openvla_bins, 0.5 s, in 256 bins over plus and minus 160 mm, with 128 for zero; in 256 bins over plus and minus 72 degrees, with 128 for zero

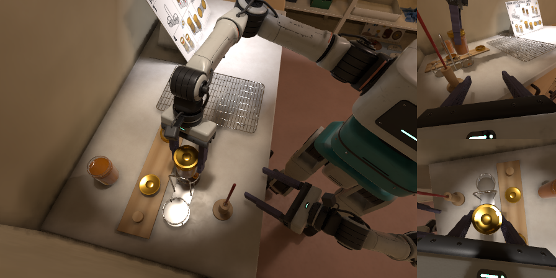R -59 66 629, -7 68 73, -88 -39 28, 73. L 153 138 677, -74 -34 58, 63 -67 39, 92. Base. Camera 1621, 4 -48 -88

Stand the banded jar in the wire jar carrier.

128 142 153 128 132 126 127 128 128 128 128 128 128 183 128 128 128
